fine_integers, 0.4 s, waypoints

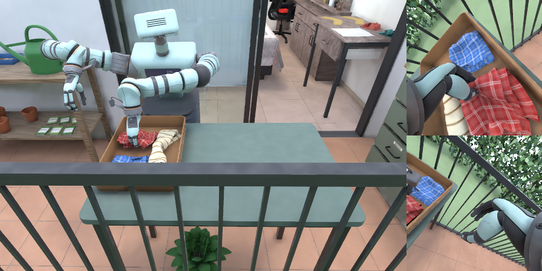R 589 -249 991, 10 16 -98, 98 -16 8, 40, tips 13 13 104, 18 66 105, 3 66 105. L 638 -46 860, -31 -6 -95, -93 -17 31, 0, tips 7 -39 101, 18 -43 104, 5 -50 107. Base. Camera 1427 265 1468, -81 -5 -59, -4 100 -2
58924,-24854,99148,-23418,-19949,-2776,3960,1277,1349,10400,1788,6559,10519,320,6579,10510,63812,-4603,86007,22113,-18462,-2973,0,710,-3859,10131,1847,-4297,10422,549,-4965,10655,0,0,0

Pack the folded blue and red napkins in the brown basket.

58884,-24851,99171,-23420,-19954,-2773,3987,1291,1325,10400,1785,6573,10519,324,6585,10507,64831,-4510,84858,22628,-18906,-2319,0,1666,-6091,8939,1593,-2653,9540,446,-3588,9967,-11,-34,-2
